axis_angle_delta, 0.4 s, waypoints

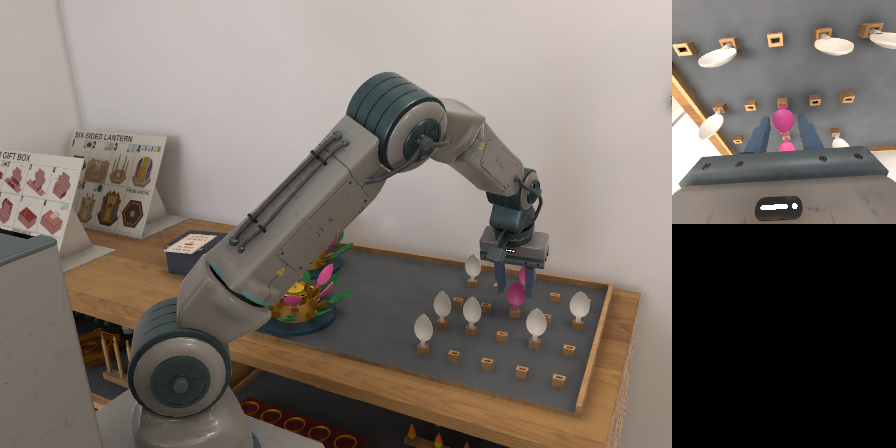R 651 -250 73, 30 1 -95, -3 100 0, 39. Base. Camera -364 -496 568, 80 50 -33, 51 -86 -5

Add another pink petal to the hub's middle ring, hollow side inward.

position: 0.7 0.0 -1.8; rotation: -0.25 0.97 0.02 1.2; gripper: 3.7
base: 0.0 0.0 0.0
